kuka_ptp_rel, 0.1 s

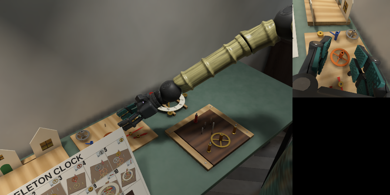R joints 93 35 56 100 -8 0 95, 795 36 140, 35 77 -54, 91 -42 0, 50. Torso joints 827. Base. Camera 80 381 918, 65 -41 -64, -56 -83 -3

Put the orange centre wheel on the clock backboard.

PTP_REL {A1 -0.81, A2 -1.92, A3 0.79, A4 -3.07, A5 0.15, A6 -2.54, A7 -0.36}
